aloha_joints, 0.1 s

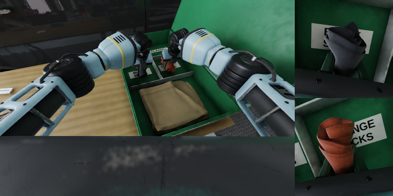R joints 102 8 -89 37 -101 66 18, 719 -134 49, 28 6 -96, 22 -98 0, 31. L joints 101 0 -84 45 -113 78 59, 661 36 52, 21 5 -98, 22 -98 0, 30. Torso joints 440. Base. Head 0 58. Camera 164 0 517, 53 0 -85, 0 -100 0
[1.754, -0.004, -1.474, 0.779, -1.979, 1.369, 1.029, 0.27, 1.788, 0.143, -1.547, 0.650, -1.771, 1.153, 0.320, 0.28, 0.440, 0.000, 0.000, 0.000, 0.002, 1.010]

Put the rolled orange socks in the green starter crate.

[1.738, -0.026, -1.480, 0.731, -1.985, 1.340, 1.011, 0.27, 1.766, 0.125, -1.542, 0.584, -1.766, 1.127, 0.271, 0.27, 0.440, 0.000, 0.000, 0.000, 0.002, 1.009]
